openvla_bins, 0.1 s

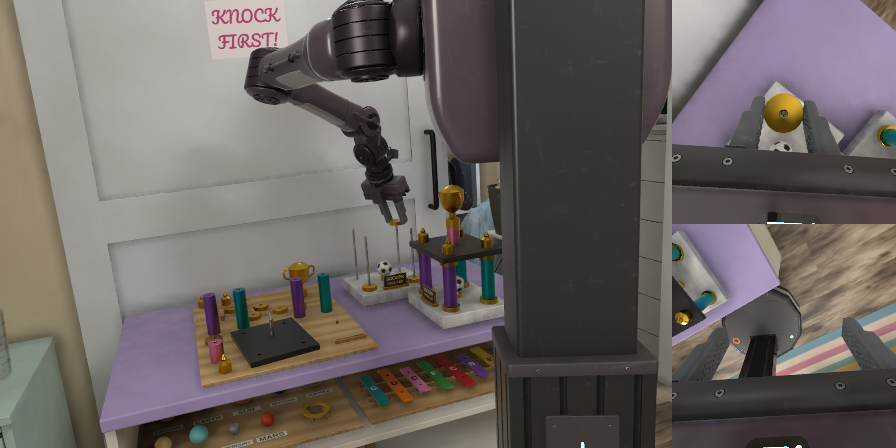R 504 -150 1087, 9 97 20, 99 -7 -14, 110. L 157 -15 1379, 35 79 50, 77 6 -64, 36. Base. Camera 459, -9 -97 -21

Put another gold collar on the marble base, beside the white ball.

128 128 128 128 128 128 255 129 139 130 128 128 128 67 128 128 128
